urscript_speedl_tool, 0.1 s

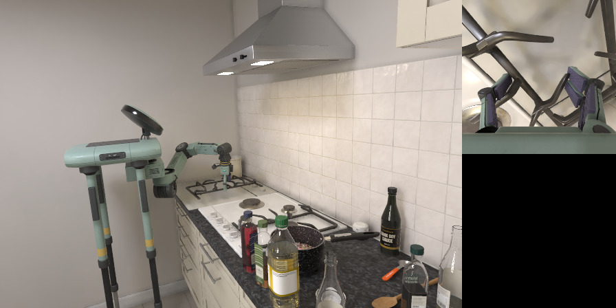R -62 530 1791, -2 97 23, 14 -23 96, 96. Base. Camera 1524, -1 18 98, 100 6 0

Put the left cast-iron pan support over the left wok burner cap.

speedl(in_tool([-0.169, -0.152, -0.046, 0.00, 0.00, 0.00]), a=5)
rq_move(69)
set_base([0.000, 0.000, 0.00])
